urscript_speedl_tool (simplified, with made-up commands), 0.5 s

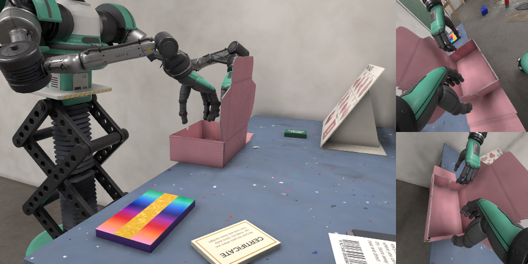R -3 180 854, 0 100 -1, 80 0 60, 61, tips 15 9 124, 21 85 125, 4 85 126, -12 85 122, -27 87 110. L 103 196 1045, 1 100 1, 26 -1 96, 60, tips 15 -10 125, 21 -84 126, 4 -85 125, -13 -87 121, -27 -87 109. Base. Camera 1089, 0 25 97, 100 -1 0

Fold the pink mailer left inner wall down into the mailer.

right: speedl(in_tool([0.004, 0.001, 0.000, -0.01, 0.00, 0.04]), a=5)
right: rq_move(93)
right: set_thumb([0.000, -0.002, 0.000])
right: set_index([0.000, 0.003, 0.001])
right: set_middle([0.000, 0.000, 0.000])
right: set_ring([0.000, 0.004, 0.000])
right: set_little([0.000, 0.003, 0.000])
left: speedl(in_tool([0.004, 0.002, -0.002, 0.00, 0.00, -0.04]), a=5)
left: rq_move(94)
left: set_thumb([0.000, 0.003, 0.000])
left: set_index([0.000, -0.003, 0.000])
left: set_middle([0.000, -0.002, 0.000])
left: set_ring([0.000, -0.002, 0.000])
left: set_little([0.000, -0.003, 0.000])
set_base([0.000, 0.000, 0.000])
